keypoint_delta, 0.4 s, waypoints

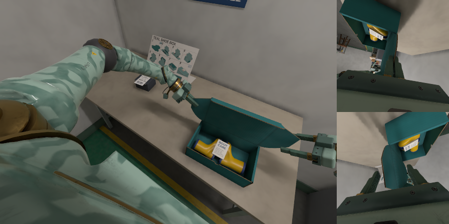R 472 484 248, -58 58 57, -70 1 -72, 76. L 137 486 462, 74 59 -31, 39 1 92, 2. Base. Head 35 50. Camera 1473, 0 77 64, 100 0 0

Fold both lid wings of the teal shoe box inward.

R500500500473501472528500530 L500500500499500495502500504 B500500500
